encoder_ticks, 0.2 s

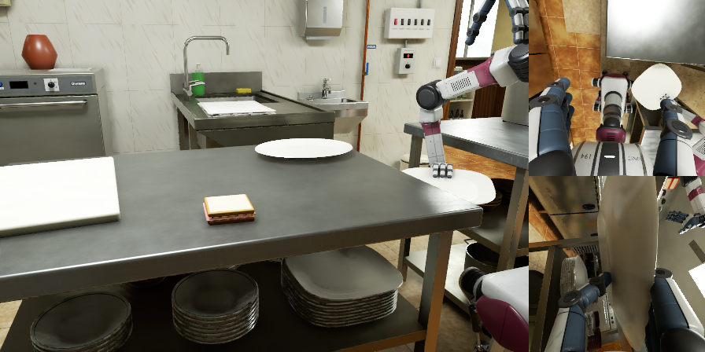R joints 47 67 34 83 -126 104 -15, 231 -364 269, 61 77 19, -12 -15 98, 5, tips 0 -16 145, 23 8 144, 0 8 144, -23 5 145. L joints 137 11 82 80 131 98 -21, 461 -4 725, 0 0 -100, 0 -100 0, 126, tips 0 76 145, 23 -74 147, 0 -74 147, -23 -74 147. Torso joints 214. Camera 1223 732 701, -28 -91 -30, -95 30 0
2578,2807,2439,2994,611,3231,1875,5,0,-16,145,23,8,144,0,8,144,-23,5,145,3611,2175,2979,2958,3538,3164,1807,126,0,76,145,23,-74,147,0,-74,147,-23,-74,147,214

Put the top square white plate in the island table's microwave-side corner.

2696,2926,2400,3107,524,3180,1900,0,0,21,123,23,-5,139,0,0,142,-23,-6,140,3611,2176,2979,2960,3539,3164,1807,126,0,76,145,23,-74,147,0,-74,147,-23,-74,147,214
